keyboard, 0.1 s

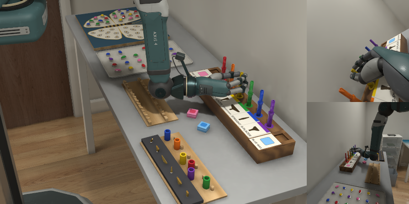R 252 629 1095, 83 -2 56, 56 1 -83, 10, tips 16 34 124, 22 59 125, 3 59 125. Base. Camera 747, 0 55 84, 100 1 0

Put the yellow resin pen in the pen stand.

> z6 middle 0 2 0
